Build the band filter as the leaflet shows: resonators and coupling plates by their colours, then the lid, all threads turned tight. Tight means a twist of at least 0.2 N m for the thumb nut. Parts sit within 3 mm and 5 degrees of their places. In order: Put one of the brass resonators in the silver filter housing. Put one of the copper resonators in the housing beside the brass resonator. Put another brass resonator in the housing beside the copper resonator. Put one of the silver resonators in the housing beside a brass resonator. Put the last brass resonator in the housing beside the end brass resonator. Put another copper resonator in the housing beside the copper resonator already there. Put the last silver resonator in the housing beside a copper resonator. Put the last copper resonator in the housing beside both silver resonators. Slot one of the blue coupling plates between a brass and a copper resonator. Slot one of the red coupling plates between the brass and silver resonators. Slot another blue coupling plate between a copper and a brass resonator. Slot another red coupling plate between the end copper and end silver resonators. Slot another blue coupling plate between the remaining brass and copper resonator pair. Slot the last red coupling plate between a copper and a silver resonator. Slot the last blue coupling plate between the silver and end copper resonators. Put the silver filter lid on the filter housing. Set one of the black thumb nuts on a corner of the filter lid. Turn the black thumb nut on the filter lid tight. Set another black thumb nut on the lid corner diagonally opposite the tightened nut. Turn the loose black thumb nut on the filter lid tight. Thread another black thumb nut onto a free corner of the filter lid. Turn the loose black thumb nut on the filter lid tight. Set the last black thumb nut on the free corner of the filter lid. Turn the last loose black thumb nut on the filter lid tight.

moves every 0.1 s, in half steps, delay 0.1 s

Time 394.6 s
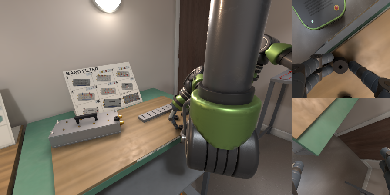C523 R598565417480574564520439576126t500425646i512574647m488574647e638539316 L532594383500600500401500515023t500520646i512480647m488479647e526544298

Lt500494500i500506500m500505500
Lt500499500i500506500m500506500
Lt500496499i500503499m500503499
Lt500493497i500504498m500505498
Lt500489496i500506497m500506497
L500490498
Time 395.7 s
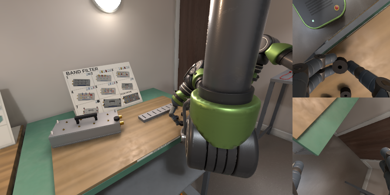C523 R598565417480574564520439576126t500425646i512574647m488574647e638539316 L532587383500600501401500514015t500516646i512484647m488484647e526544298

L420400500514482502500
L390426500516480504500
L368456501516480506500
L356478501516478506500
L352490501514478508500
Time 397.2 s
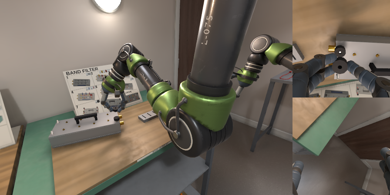C523 R598565417480574564520439576126t500425646i512574647m488574647e638539316 L456568386488598516405493469015t500516646i512484647m488484646e521543312

L348496505496476498500
L348496505494478496500
L350496505494478494500
L350496505492478490500
L350496505492478490500
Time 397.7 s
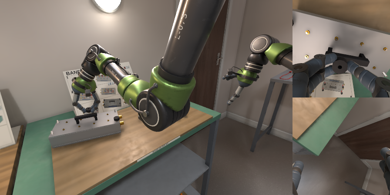C523 R598565417480574564520439577126t500425646i512574647m488574647e638539316 L426568387488599510411494455015t500516646i512484647m488484646e504538327

L356494505490480488500
L366494505490484488500
L384494504492486488500
L404494502494490490500
L432494501496492494500
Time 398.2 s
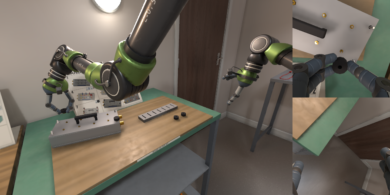C523 R598565417480574564519439576126t500425646i512574647m488574647e638539316 L398568388497600503417499444015t500516646i512484647m488484646e480522341

hold
L486496498
hold
L502498498500500500500
hold
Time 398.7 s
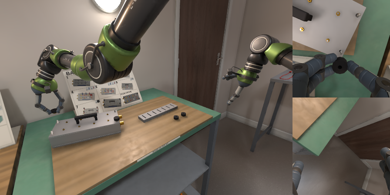C523 R598565417480574564519439576126t500425646i512574647m488574647e638539316 L389567388500600501419500441015t500516646i512484647m488484646e472513344

hold
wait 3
L504496500
L506494500
hold
hold
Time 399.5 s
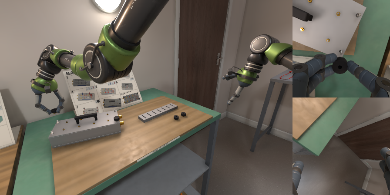C523 R598565417480574564519439576126t500425646i512574647m488574647e638539316 L389567388500600501419500441015t500516646i512484647m488484646e472513345

hold
L504510496498500500500
L502522494496498498500
L502534494
L502536496
L502536498500500500500
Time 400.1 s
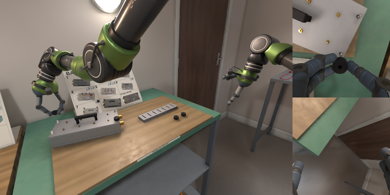C523 R598565417480574564519439576126t500425646i512574647m488574647e638539316 L389570387501600499419500441015t500516646i512484647m488484646e471512345

L504530498
L502526498
L504520498
L504514498
hold
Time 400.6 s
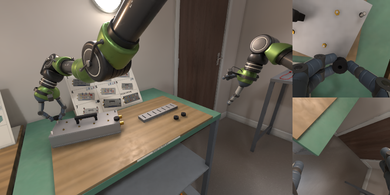C523 R598565417480574564519439576126t500425646i512574647m488574647e638539316 L389577387501600499419500441015t500516646i512484647m488484646e471512345

hold
hold
hold
Lt500493497i500506498m500505498
Lt500498499i500502499m500502499
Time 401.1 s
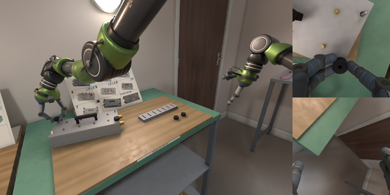C523 R598565417480574564519439576126t500425646i512574647m488574647e638539316 L389578387501600499419500441015t500517646i512484647m488484646e471512345

Lt500501500i500499500m500499500
Lt500502500i500498500m500498500
Lt500503500i500496500m500496500
Lt500504500i500495500m500495500
L502498500
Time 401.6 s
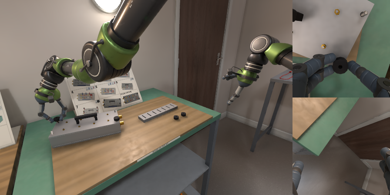C523 R598565417480574564519439576126t500425646i512574647m488574647e638539316 L389578387501600499419500441020t500519646i512482647m488482646e471512345

Li500498500m500499500
L506498498
L528502489
L546508485502502502500
L528508505
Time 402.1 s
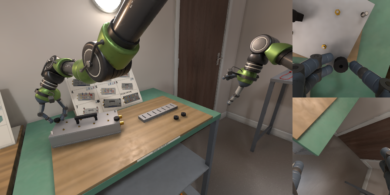C523 R598565417480574564519439576126t500425646i512574647m488574647e638539316 L390578387501600499419500441027t500522646i512479647m488479646e472513345

L497504536
L465498559
L447498547502500500500t500497499
L440498513t500493498
L461496473
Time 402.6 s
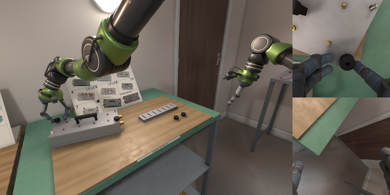C523 R598565416480574564519438576126t500425646i512574647m488574647e638539316 L389579392500600500419500441030t500526646i512479647m488479646e469506349

L493494446t500499500
L525494435
L541496431
L551496451i500509498
L562498487i500508498
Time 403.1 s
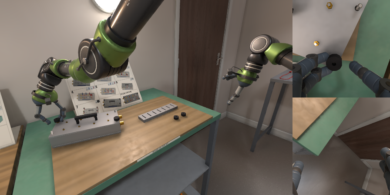C523 R598565417480574564520439576126t500425646i512574647m488574647e638539315 L387579386500600501419500441031t500522645i512473648m488475647e470512344

L545500525i500502499m500508498
L511500556m500505499
L475500571m500501500
L453498559
L443496527
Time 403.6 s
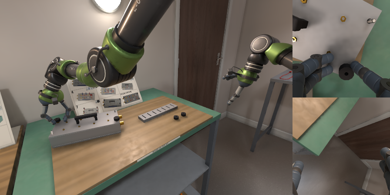C523 R598565416480574564519439576126t500425646i512574647m488574647e638539316 L392579388500600500420500441030t500526646i512479646m488479646e473513345

L452496487t500495499
L481494454
L513494442t500499500
L535496433t500501500i500502500
L547498439t500501500i500508499
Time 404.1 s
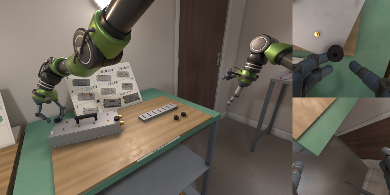C523 R598565417480574564520439577126t500425646i512574647m488574647e638539315 L385579389500600500419500441030t500522645i512472648m488479647e467506347

L557498473i500510499
L556500507i500505499
L527498543i500501500m500508498
L489498566i500499500m500503499
L463498569m500501500
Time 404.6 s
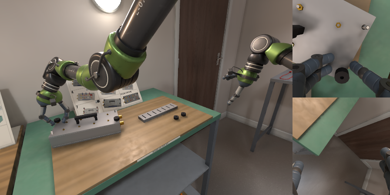C523 R598565416480574564519438576126t500425646i512574647m488574647e638539316 L393579385500600501419500441027t500523645i512480646m488478647e476518342

L445496541m500499500
L444496503t500494499
L467496465
L501496444t500499500
L529496437
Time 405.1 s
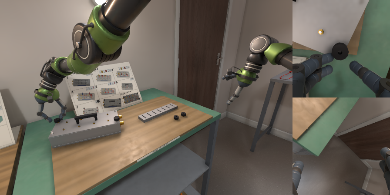C523 R598565417480574564519439577126t500425646i512574647m488574647e638539316 L384579391500600500419500441027t500522645i512478647m488479646e465501350

L545498431
L553498459i500510498
L562500493i500507498
L541500531i500502500m500509499
L503498560i500499500m500504500
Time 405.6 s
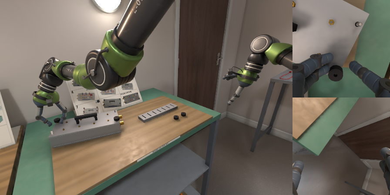C523 R598565417480574564520439576126t500425646i512574647m488574647e638539315 L392579383500600500419500441028t500522646i512479646m488475647e475518341

L472498573m500501500
L451496553
L442496519t500495499
L458496477
L487494450
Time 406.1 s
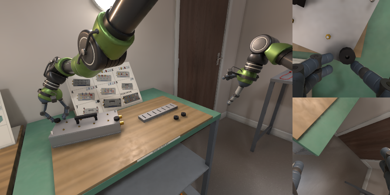C523 R598565417480574564519439577126t500425646i512574647m488574647e638539316 L387580393500600500419500441028t500524646i512478646m488479647e467503350

L519496440
L539498433
L549498445i500509499
L560498479i500510499
L550500515i500503500m500508499
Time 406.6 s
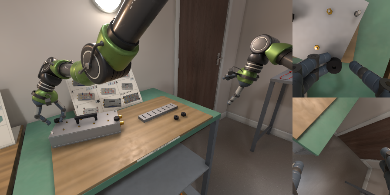C523 R598565417480574564520439576126t500425646i512574647m488574647e638539315 L387579385500600501419500441032t500522646i512474647m488473648e472514343

L519498550m500507499
L483498568m500502500
L459498565i500499500
L443496535m500499500
L448496495t500495499
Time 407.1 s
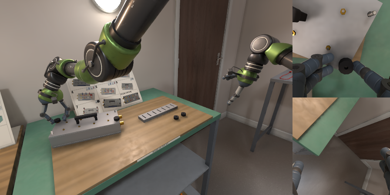C523 R598565416480574564519439576126t500425646i512574647m488574647e638539316 L390579390500600500419500441030t500527646i512479647m488479647e471510347

L473496461
L507496442
L533496435
L543498437i500507498
L530496477t500501500i500510498
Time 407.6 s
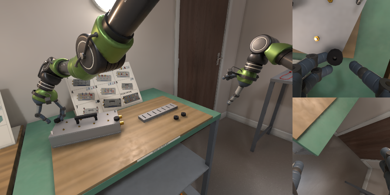C523 R598565417480574564520439576126t500425646i512574647m488574647e638539315 L386579387500600500419500441030t500522646i512471648m488479647e469509345

L516500516
L505498532i500501500m500509498
Li500499500m500508498
L502498512m500507498
Lm500501500
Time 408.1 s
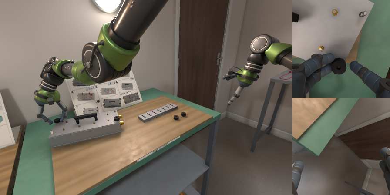C523 R598565417480574564519439576126t500425646i512574647m488574647e638539316 L389579387500600500419500441027t500523646i512480646m488479646e471512345

Lm500498501
hold
hold
Lm500499500
hold
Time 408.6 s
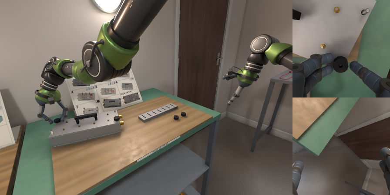C523 R598565417480574564519439576126t500425646i512574647m488574647e638539316 L389579388500600500419500441027t500523646i512479647m488479647e471512345

hold
L528496487
L546496483
L532498503
L499498534t500499500
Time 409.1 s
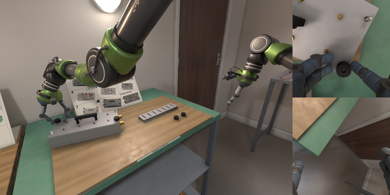C523 R598565417480574564519439576126t500425646i512574647m488574647e638539316 L392579387500600500419500441028t500524646i512479647m488478647e474515343

L467496559
L447496545t500496499
L440498511t500493498
L459498473t500495499
L493494448t500499500
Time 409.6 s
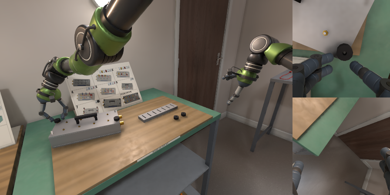C523 R598565417480574564519439577126t500425646i512574647m488574647e638539316 L386580393500600500419500441028t500523645i512479647m488478647e466502351

L525494437
L543496431
L553498451t500501500i500509498
L562498485i500509498
L544500523i500503499m500509498
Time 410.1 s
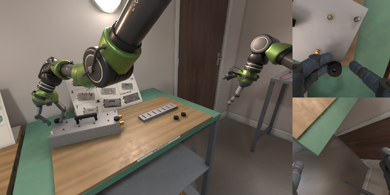C523 R598565417480574564520439576126t500425646i512574647m488574647e638539315 L390579383500600501419500441030t500522645i512478647m488473648e472515342

L511498556i500500501
L478498572i500499501m500502500
L453498559
L443496527t500495499m500499500
L452496485500500500500t500494499
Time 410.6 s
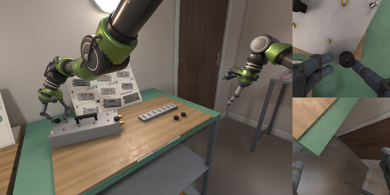C523 R598565417480574564519439576126t500425646i512574647m488574647e638539316 L388579392500600500419500441029t500525646i512479647m488479647e470508348

L481496454t500498500
L513496440
L535496435t500501500
L549498439i500508498
L557498473i500510497
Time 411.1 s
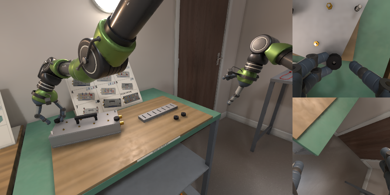C523 R598565417480574564520439576126t500425646i512574647m488574647e638539315 L387579386500600500419500441031t500522645i512473648m488475647e469510345

L556500507m500507499
L527498543i500501500m500508499
L489498566m500503499
L461498569i500498501m500501500
L445496541m500499500
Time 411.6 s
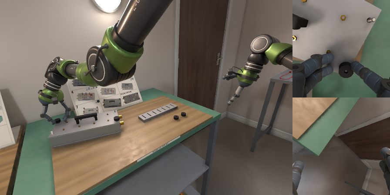C523 R598565416480574564519439576126t500425646i512574647m488574647e638539316 L392579388500600499420500440030t500527646i512479646m488480646e474515344

L444496503t500494499
L467496465t500497500
L501494444t500499500
L531496437
L545498431i500506499
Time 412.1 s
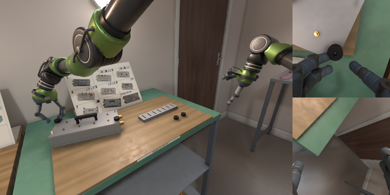C523 R598565417480574564519439577126t500425646i512574647m488574647e638539315 L384579390500600500419500441029t500522645i512473648m488479646e465503349

L553498457i500510498
L560500489i500509498
L537500529i500502499m500509498
L501498558m500505499
L470498573i500498500m500501500
